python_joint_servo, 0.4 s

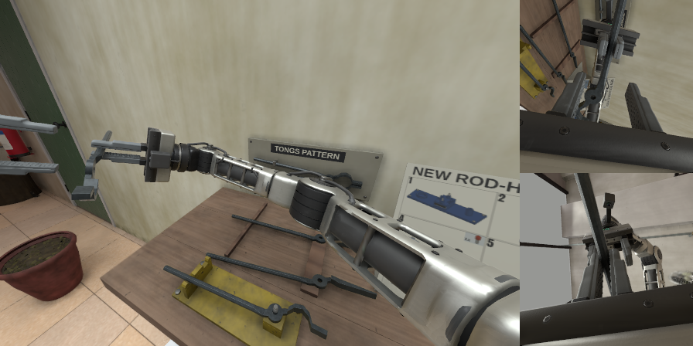R joints 82 5 -73 48 -1 62 -2, 528 139 1156, -23 92 31, -8 30 -95, 11. L joints 98 65 -73 92 -33 63 -141, 482 185 1176, 23 -92 -31, 7 -30 95, 51. Torso joints 348. Base. Camera 127 -32 1254, 85 -32 -42, -35 -94 0
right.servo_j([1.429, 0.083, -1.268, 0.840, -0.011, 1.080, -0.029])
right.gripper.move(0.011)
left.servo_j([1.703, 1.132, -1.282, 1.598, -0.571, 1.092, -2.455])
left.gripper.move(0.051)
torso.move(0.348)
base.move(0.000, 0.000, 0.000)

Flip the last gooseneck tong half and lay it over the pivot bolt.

right.servo_j([1.429, 0.084, -1.267, 0.842, -0.010, 1.079, -0.029])
right.gripper.move(0.000)
left.servo_j([1.687, 1.104, -1.287, 1.616, -0.591, 1.045, -2.444])
left.gripper.move(0.035)
